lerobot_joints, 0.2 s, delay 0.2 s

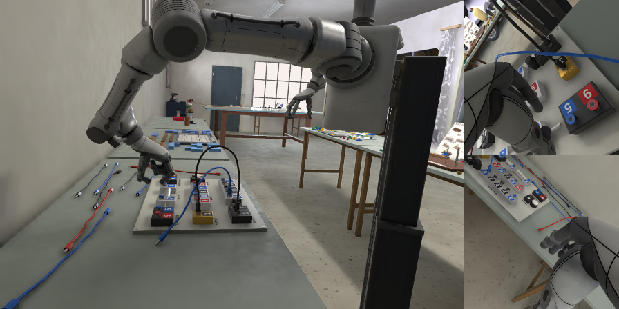R joints 69 135 -92 127 141 -43 -65, 309 -540 302, 0 0 -100, 71 71 0, 104, tips 9 -10 133, 25 112 135, 7 113 135, -11 113 131. L joints 79 62 -119 73 -27 66 24, 570 314 122, 16 -18 -97, 80 60 2, 12, tips 16 -31 122, 18 -71 124, 7 -47 80, -11 -44 71. Torso joints 861. Base. Camera 17 1041 400, 38 -90 -20, -92 -40 5
{"right_j1.pos": 69.2, "right_j2.pos": 135.4, "right_j3.pos": -91.6, "right_j4.pos": 127.0, "right_j5.pos": 140.5, "right_j6.pos": -43.4, "right_j7.pos": -64.5, "right_grip.pos": 100, "right_thumb_x.pos": 8.8, "right_thumb_y.pos": -10.1, "right_thumb_z.pos": 133.0, "right_index_x.pos": 24.9, "right_index_y.pos": 112.3, "right_index_z.pos": 134.9, "right_middle_x.pos": 6.5, "right_middle_y.pos": 112.7, "right_middle_z.pos": 135.3, "right_ring_x.pos": -11.4, "right_ring_y.pos": 113.2, "right_ring_z.pos": 131.3, "left_j1.pos": 78.6, "left_j2.pos": 62.4, "left_j3.pos": -119.1, "left_j4.pos": 73.4, "left_j5.pos": -26.8, "left_j6.pos": 66.0, "left_j7.pos": 23.8, "left_grip.pos": 12, "left_thumb_x.pos": 16.5, "left_thumb_y.pos": -31.0, "left_thumb_z.pos": 122.1, "left_index_x.pos": 17.8, "left_index_y.pos": -71.3, "left_index_z.pos": 123.6, "left_middle_x.pos": 6.8, "left_middle_y.pos": -47.1, "left_middle_z.pos": 80.1, "left_ring_x.pos": -10.7, "left_ring_y.pos": -43.7, "left_ring_z.pos": 71.4, "t1.pos": 861.1, "forward.pos": 0.0, "left.pos": 0.0, "turn_left.pos": 0.0}

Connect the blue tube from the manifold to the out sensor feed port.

{"right_j1.pos": 69.2, "right_j2.pos": 135.4, "right_j3.pos": -91.5, "right_j4.pos": 127.1, "right_j5.pos": 140.5, "right_j6.pos": -43.5, "right_j7.pos": -64.5, "right_grip.pos": 100, "right_thumb_x.pos": 8.8, "right_thumb_y.pos": -9.9, "right_thumb_z.pos": 133.1, "right_index_x.pos": 24.9, "right_index_y.pos": 112.2, "right_index_z.pos": 134.9, "right_middle_x.pos": 6.5, "right_middle_y.pos": 112.7, "right_middle_z.pos": 135.4, "right_ring_x.pos": -11.4, "right_ring_y.pos": 113.1, "right_ring_z.pos": 131.4, "left_j1.pos": 80.8, "left_j2.pos": 59.7, "left_j3.pos": -124.4, "left_j4.pos": 73.4, "left_j5.pos": -45.6, "left_j6.pos": 76.4, "left_j7.pos": 9.3, "left_grip.pos": 12, "left_thumb_x.pos": 16.3, "left_thumb_y.pos": -31.2, "left_thumb_z.pos": 122.1, "left_index_x.pos": 17.7, "left_index_y.pos": -71.2, "left_index_z.pos": 124.0, "left_middle_x.pos": 6.8, "left_middle_y.pos": -47.3, "left_middle_z.pos": 80.3, "left_ring_x.pos": -10.7, "left_ring_y.pos": -43.8, "left_ring_z.pos": 71.4, "t1.pos": 860.8, "forward.pos": 0.0, "left.pos": 0.1, "turn_left.pos": 0.0}
